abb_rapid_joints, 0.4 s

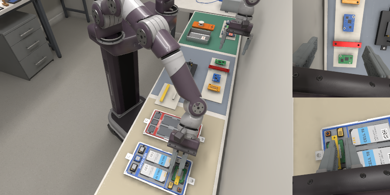R joints 5 57 38 40 115 -42 110, 630 -372 898, 28 -63 -72, -91 -41 0, 19. L joints 13 32 2 112 26 35 73, 457 219 1012, 9 -24 -97, -95 -31 -2, 94. Torso joints 762. Camera 756 -625 1550, -49 46 -74, 69 73 0
T_ROB_R: MoveAbsJ [4.8,56.8,37.8,39.5,115.5,-42.1,110.1], vmax, fine, tool0;
T_ROB_R: g_MoveTo 19.2;
T_ROB_L: MoveAbsJ [12.6,31.8,2.0,111.8,26.3,34.9,73.3], vmax, fine, tool0;
T_ROB_L: g_MoveTo 94.0;
Set_torso [762.1];

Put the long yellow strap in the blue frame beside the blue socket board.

T_ROB_R: MoveAbsJ [0.2,39.4,49.6,50.9,112.2,-42.4,119.3], vmax, fine, tool0;
T_ROB_L: MoveAbsJ [12.6,31.7,2.0,111.8,26.3,34.8,73.3], vmax, fine, tool0;
